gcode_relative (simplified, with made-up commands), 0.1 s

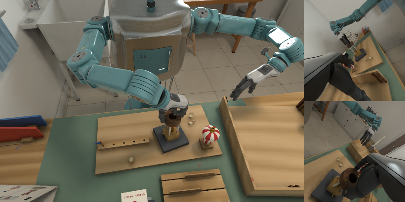R 592 4 155, 0 0 -100, -15 99 0, 38, tips 15 9 125, 16 80 125, 7 45 63. L 509 313 133, 8 -25 -97, -33 91 -26, 96, tips 15 12 123, 21 -106 124, 4 -106 125. Base. Camera 942 -124 668, -64 10 -76, 16 99 -1

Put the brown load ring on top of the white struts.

T1 G91 G1 X0.3 Y0.8 Z-1.1 A-0.5 B0.1 C-0.5 S23.3
